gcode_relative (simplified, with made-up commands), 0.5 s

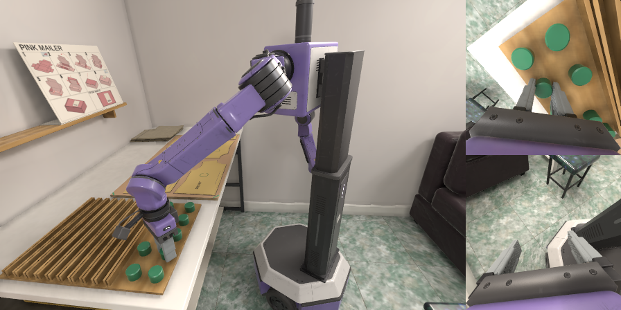R -79 -293 466, -65 14 -75, -1 98 19, 94. L 101 715 826, 0 0 -100, 98 -18 0, 33. Base. Camera -329 927 1286, 58 -70 -41, -79 -62 -7

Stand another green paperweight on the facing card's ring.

T2 G91 G1 X58.0 Y-29.1 Z41.0 A0.1 B-0.1 C0.0 S0.0
